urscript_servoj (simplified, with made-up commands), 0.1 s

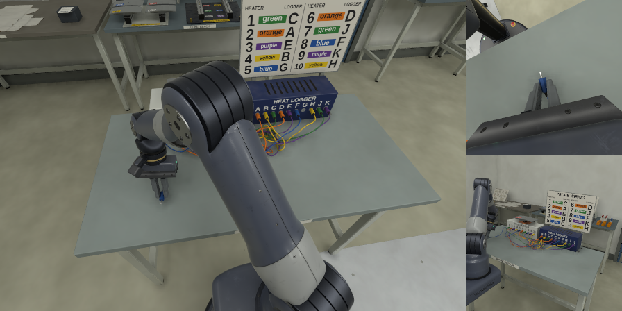R joints -35 46 77 14 72 -145, 401 314 37, -34 4 -94, 11 99 0, 13. Torso joints 447. Base. Head -9 50. Camera 17 162 648, 63 -11 -77, -15 -99 1
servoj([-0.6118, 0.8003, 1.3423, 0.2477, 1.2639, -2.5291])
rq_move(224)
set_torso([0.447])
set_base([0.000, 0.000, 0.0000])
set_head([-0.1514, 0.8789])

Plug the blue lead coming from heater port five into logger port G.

servoj([-0.5477, 0.7085, 1.3848, 0.2924, 1.2796, -2.3743])
rq_move(254)
set_base([0.000, 0.000, -0.0001])
